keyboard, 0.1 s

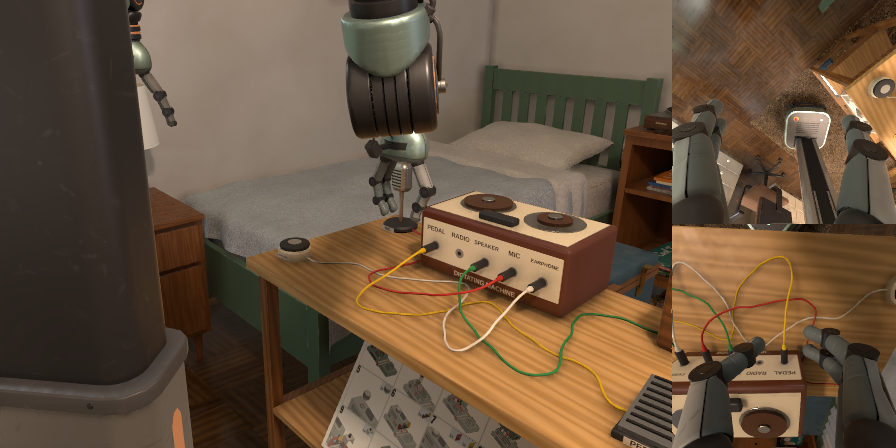R 111 323 969, 0 100 1, -69 0 72, 42, tips 0 -30 145, 12 29 147, -12 29 146. L -400 200 1176, 0 100 0, 99 0 -14, 126, tips 0 75 145, 12 -74 147, -12 -74 147. Base. Camera 476, 0 34 94, 100 1 0

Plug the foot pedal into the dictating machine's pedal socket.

R> r1 s1 z3
